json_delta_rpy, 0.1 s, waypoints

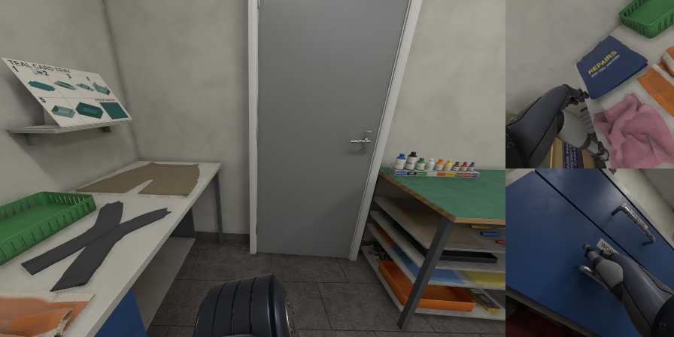R 404 -125 54, 91 -2 -40, 40 2 91, 0, tips 64 96 80, 23 80 105, 5 84 112, -14 78 105, -32 69 92. L 583 23 565, 0 0 -100, -100 0 0, 96, tips 15 12 123, 21 -106 124, 4 -106 125, -13 -107 122, -28 -104 102. Base. Head -86 20. Camera 56 -93 834, 7 -94 -34, -100 -7 0

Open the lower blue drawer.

{"right": {"position": {"x": -1.0, "y": 0.1, "z": -4.6}, "rotation": {"roll": 1.5, "pitch": 0.3, "yaw": 0.0}, "thumb": {"thumb_x": -0.4, "thumb_y": 0.4, "thumb_z": -0.7}, "index": {"index_x": -0.1, "index_y": 0.4, "index_z": 0.9}, "middle": {"middle_x": 0.0, "middle_y": 0.7, "middle_z": -0.1}, "ring": {"ring_x": 0.0, "ring_y": -0.1, "ring_z": 0.0}, "little": {"little_x": 0.6, "little_y": -4.9, "little_z": -0.7}}, "left": {"position": {"x": 1.2, "y": -1.4, "z": -0.1}}, "head": {"pan": 0.1, "tilt": 0.0}}
